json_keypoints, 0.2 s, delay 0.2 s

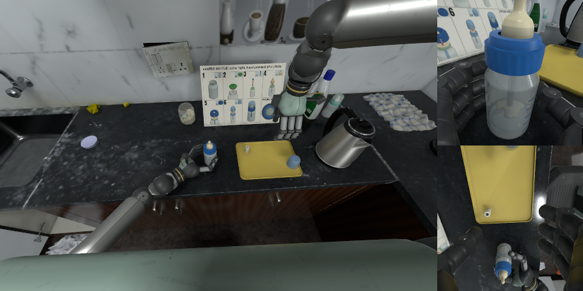R 503 -229 253, -1 1 -100, -100 -6 1, 66, tips 0 -43 145, 23 41 146, 0 41 146, -23 41 146. L 527 21 58, 63 -77 -9, -77 -64 -1, 50, tips 0 35 144, 23 -32 146, 0 -33 146, -23 -33 146. Base. Head -2 54. Camera 127 -4 672, 59 -2 -81, -4 -100 0
{"right": {"points": [504.5, -230.6, 372.9, 546.0, -226.8, 252.4, 459.8, -231.9, 253.5], "thumb": [0.0, -42.8, 144.7], "index": [23.0, 41.3, 146.4], "middle": [0.0, 41.3, 146.5], "ring": [-23.0, 41.2, 146.5]}, "left": {"points": [451.1, 113.0, 68.3, 500.0, -1.5, 57.7, 554.3, 43.2, 58.1], "thumb": [0.0, 35.2, 144.4], "index": [23.0, -31.6, 146.0], "middle": [0.0, -32.8, 145.8], "ring": [-23.0, -33.1, 145.8]}, "base": [0.0, 0.0, 0.000], "head": [-0.040, 0.938]}

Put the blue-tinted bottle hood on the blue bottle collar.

{"right": {"points": [497.6, -301.4, 296.9, 534.6, -279.4, 176.6, 457.8, -322.6, 177.3], "thumb": [0.0, -43.3, 144.7], "index": [23.0, 41.7, 146.4], "middle": [0.0, 42.2, 146.5], "ring": [-23.0, 42.2, 146.5]}, "left": {"points": [451.3, 113.3, 68.3, 506.0, 3.5, 57.8, 548.7, 38.7, 58.1], "thumb": [0.0, 7.9, 136.7], "index": [23.0, -17.1, 143.0], "middle": [0.0, -16.8, 141.9], "ring": [-23.0, -18.6, 142.6]}, "base": [0.0, 0.1, 0.000]}
